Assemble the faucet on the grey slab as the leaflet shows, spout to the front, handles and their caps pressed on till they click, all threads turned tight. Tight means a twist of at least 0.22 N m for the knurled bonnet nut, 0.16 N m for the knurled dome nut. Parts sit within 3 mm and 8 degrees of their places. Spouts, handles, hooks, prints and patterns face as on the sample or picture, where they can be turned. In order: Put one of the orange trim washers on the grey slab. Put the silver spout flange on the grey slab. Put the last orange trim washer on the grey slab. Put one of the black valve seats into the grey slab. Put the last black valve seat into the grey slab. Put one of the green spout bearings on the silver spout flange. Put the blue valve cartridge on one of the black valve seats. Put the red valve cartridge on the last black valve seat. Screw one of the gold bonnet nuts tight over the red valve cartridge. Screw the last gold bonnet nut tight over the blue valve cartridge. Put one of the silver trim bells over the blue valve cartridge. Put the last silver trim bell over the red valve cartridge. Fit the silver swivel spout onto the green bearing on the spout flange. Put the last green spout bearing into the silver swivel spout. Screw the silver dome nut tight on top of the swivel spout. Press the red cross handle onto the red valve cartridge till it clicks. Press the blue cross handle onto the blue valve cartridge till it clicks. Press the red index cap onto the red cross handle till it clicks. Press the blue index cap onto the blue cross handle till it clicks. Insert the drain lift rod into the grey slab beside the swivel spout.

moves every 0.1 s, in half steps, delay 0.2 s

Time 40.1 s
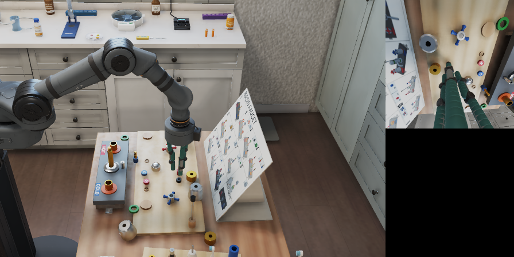C537 R491755529500600500434500425026e447642520

R500546500e509534500
R500532500e503526498
hold
R500504500500498500485
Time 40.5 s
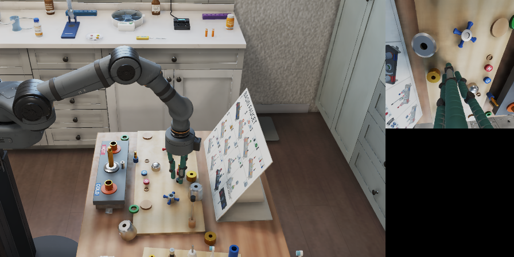C537 R491765529500600500434500425026e450649521

R500500500500500500500
hold
R500500500
hold
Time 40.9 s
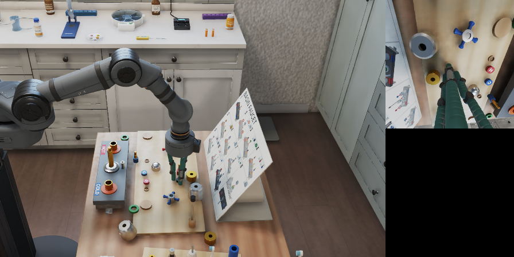C537 R491766529500600500434500425019e450651520

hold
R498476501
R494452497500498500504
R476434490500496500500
